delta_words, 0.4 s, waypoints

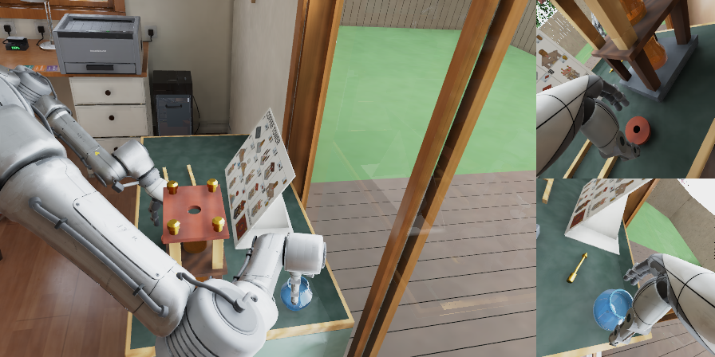R 141 767 673, 1 100 0, 30 0 95, 96, tips 9 -5 134, 26 107 136, 7 108 135, -11 43 72. L -215 806 881, 0 100 0, -96 0 27, 72, tips 11 -7 134, 25 -95 135, 7 -95 135, -11 -44 71. Base. Camera 866, 5 57 82, 100 -9 0

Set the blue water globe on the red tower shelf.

R down 30 close 11t501505500i500493500m500492500r500500500 L right 0t500500500i500500500m500500500r500500500 B500500500
